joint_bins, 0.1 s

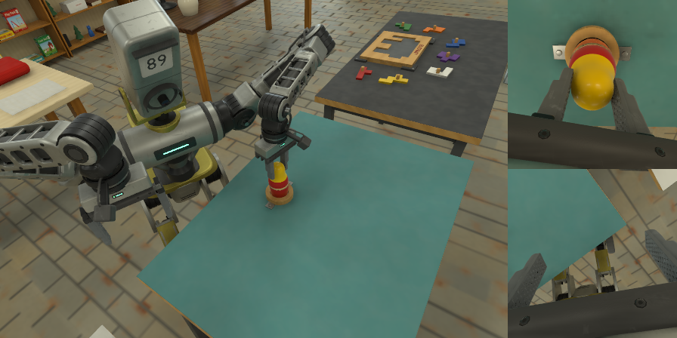R joints 147 32 -115 92 -43 98 -126, 377 -143 257, 0 0 -100, 0 -100 0, 110. L joints -13 121 38 138 126 -81 74, 263 232 105, 0 0 -100, 25 -97 0, 42. Torso joints 238. Base. Camera 830 -73 730, -67 28 -69, 46 88 -10

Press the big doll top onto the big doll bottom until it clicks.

128 128 128 128 128 128 128 255 127 128 127 129 127 129 128 74 128 128 128 128
